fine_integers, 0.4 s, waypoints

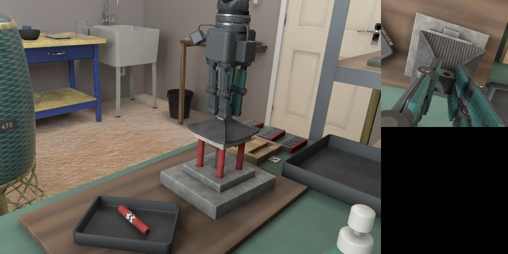R 788 87 194, 0 0 -100, 34 94 0, 21. Camera 1028 -505 387, -44 83 -36, 87 48 5
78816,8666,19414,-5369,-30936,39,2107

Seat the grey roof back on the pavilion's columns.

78714,8661,19290,-5365,-30937,50,3726
